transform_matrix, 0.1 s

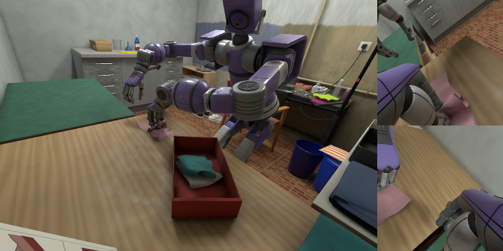R 495 -271 91, -1 0 -100, 89 46 -1, 47, tips 15 16 124, 21 77 126, 3 78 125, -13 78 122. L 465 -85 20, 0 0 -100, -4 100 0, 0, tips 14 -35 125, 17 -50 125, 3 -49 126, -13 -47 122. Base. Camera 792 568 406, -55 -70 -46, -81 58 8
right matrix: -0.464 0.886 -0.006 0.495 0.886 0.464 -0.001 -0.271 0.002 -0.005 -1.000 0.091; gripper: 0.047; thumb: 0.015 0.016 0.124; index: 0.021 0.077 0.126; middle: 0.003 0.078 0.125; ring: -0.013 0.078 0.122
left matrix: -0.999 -0.040 -0.001 0.465 -0.040 0.999 -0.004 -0.085 0.001 -0.004 -1.000 0.020; gripper: 0.000; thumb: 0.014 -0.035 0.125; index: 0.017 -0.050 0.125; middle: 0.003 -0.049 0.126; ring: -0.013 -0.047 0.122
base: 0.000 0.000 0.000

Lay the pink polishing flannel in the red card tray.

right matrix: -0.464 0.886 -0.005 0.495 0.886 0.464 -0.001 -0.271 0.002 -0.005 -1.000 0.091; gripper: 0.046; thumb: 0.015 0.015 0.124; index: 0.021 0.078 0.126; ring: -0.012 0.079 0.121
left matrix: -0.999 -0.041 -0.001 0.465 -0.041 0.999 -0.005 -0.085 0.001 -0.005 -1.000 0.030; thumb: 0.018 -0.059 0.116; index: 0.019 -0.036 0.120; middle: 0.004 -0.043 0.122
